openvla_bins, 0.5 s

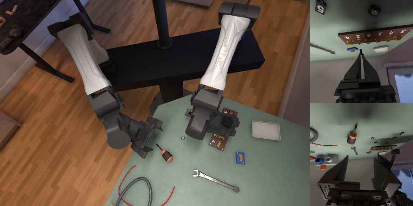R 2 133 630, 78 46 42, 45 -88 13, 75. L 262 118 653, 74 56 38, 48 -83 28, 5. Camera 738, -16 -40 -90

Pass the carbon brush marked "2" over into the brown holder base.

128 128 128 128 128 128 254 127 133 136 125 131 127 8
